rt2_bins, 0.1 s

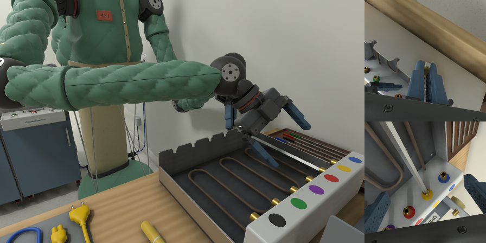R 1002 -20 108, 66 35 -66, 15 80 58, 110. L 822 19 79, 42 -49 -76, 13 86 -49, 5. Camera 1136 -480 326, -67 63 -38, 68 73 2

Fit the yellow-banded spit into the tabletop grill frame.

0 128 128 128 128 128 128 0 129 128 127 128 128 128 255
